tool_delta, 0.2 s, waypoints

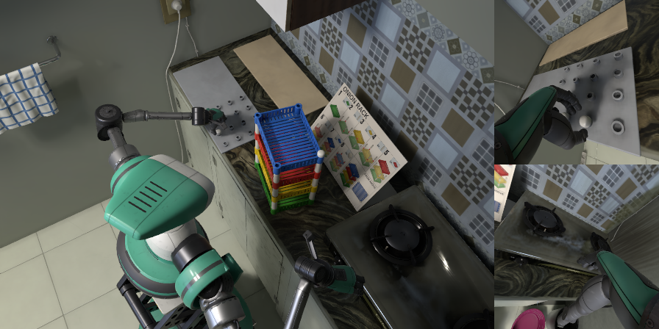R 247 1296 421, 0 100 1, 99 0 10, 96, tips 15 -12 123, 21 106 124, 4 106 125, -13 107 122, -28 104 102. L -148 1535 1181, 0 100 1, -43 1 -90, 36, tips 15 -21 124, 24 -72 125, 6 -72 125, -10 -40 66, -21 -39 60. Base. Camera 2438, -1 84 54, 100 1 0

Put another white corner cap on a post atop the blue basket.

R500500500 L500500519500500500492t500496500i500501500m500502499r500500499l500500499
